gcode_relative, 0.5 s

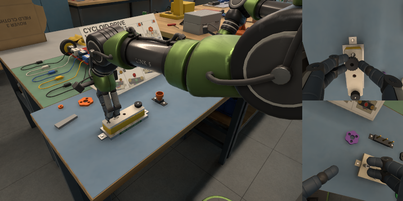R 392 -317 131, 45 -13 -88, 21 -95 25, 49, tips 0 -34 131, 12 33 132, -12 33 132. L 526 136 84, -3 2 -100, 94 -34 -4, 18, tips 0 19 145, 12 -16 147, -12 -17 146. Base. Camera 151 449 449, 47 -68 -56, -83 -56 0

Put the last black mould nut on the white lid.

T1 G91 G1 X0.0 Y0.0 Z0.0 A0.0 B0.0 C0.0 S49.4
T2 G91 G1 X0.9 Y1.0 Z-1.5 A0.2 B-0.1 C0.0 S3.5
